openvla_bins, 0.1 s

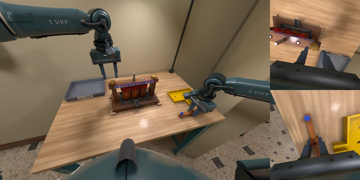R 318 124 499, 0 75 66, -25 -64 72, 23. L -117 -68 430, 0 75 66, -97 16 -18, 42. Base. Head -4 42. Camera 438, 0 -75 -67

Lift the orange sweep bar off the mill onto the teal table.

128 128 128 128 128 128 86 128 128 128 128 128 128 98 128 128 128 128 128
